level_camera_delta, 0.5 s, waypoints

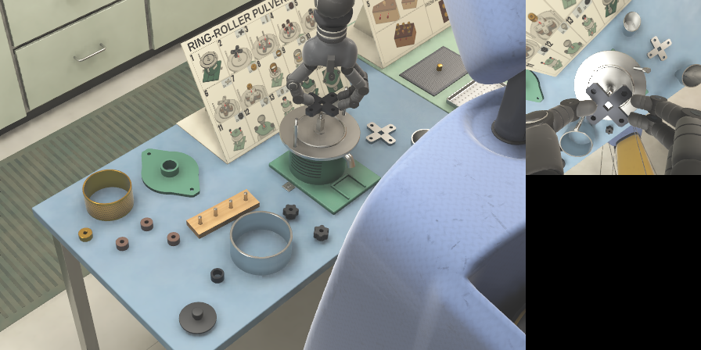R 152 1157 1357, 1 100 0, 100 -1 -3, 49, tips 0 -37 162, 15 35 161, -15 34 160. Base. Camera 1360, 1 71 70, 100 -1 0

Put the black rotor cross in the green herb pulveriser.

R501514503500501500485t500509496i500495499m500494497 B500500500
